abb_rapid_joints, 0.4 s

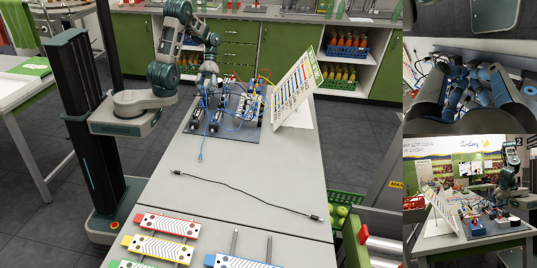R joints -18 -49 21 116 38 73 -7, 379 200 925, -5 -56 -82, 75 52 -40, 14, tips 0 -20 156, 13 0 153, 0 13 154, -17 0 155. Torso joints 568. Base. Camera 572 -1043 1584, -14 80 -59, 99 17 -1
MoveAbsJ [-18.1,-49.3,20.8,115.5,37.9,73.4,-6.6], vmax, fine, tool0;
g_MoveTo 14.3;
Set_thumb [0.0,-20.4,156.4];
Set_index [12.9,0.0,153.0];
Set_middle [0.0,12.9,153.8];
Set_ring [-17.3,0.0,155.3];
Set_torso [567.6];
Set_base [0.0,0.0,0.0];

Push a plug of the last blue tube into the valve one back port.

MoveAbsJ [-18.1,-49.2,21.1,115.6,37.2,73.1,-6.0], vmax, fine, tool0;
g_MoveTo 0.0;
Set_thumb [0.0,-14.4,153.9];
Set_index [10.9,0.0,152.5];
Set_middle [0.0,10.9,152.3];
Set_ring [-10.3,0.0,151.8];
Set_base [-0.1,0.0,0.0];
